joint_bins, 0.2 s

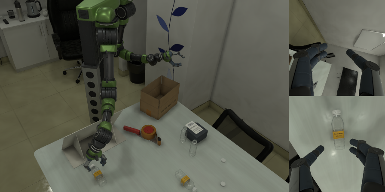R joints 78 18 75 -35 -72 -118, 132 -759 886, 0 0 -100, 71 70 0, 65, tips 0 -42 145, 12 40 147, -12 40 146. L joints -20 -21 120 -125 -31 -60, 543 161 1134, 96 9 -26, 26 8 96, 49, tips 0 33 145, 12 -32 146, -12 -33 147. Torso joints 733. Base. Camera 550 -1582 2131, -13 77 -62, 98 19 2

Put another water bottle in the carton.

128 128 124 127 132 131 133 128 128 128 128 128 128 128 128 128 128 128 128 128 128 128 99 128 128 128 128 128 128 128 128 128 128 128 128 128
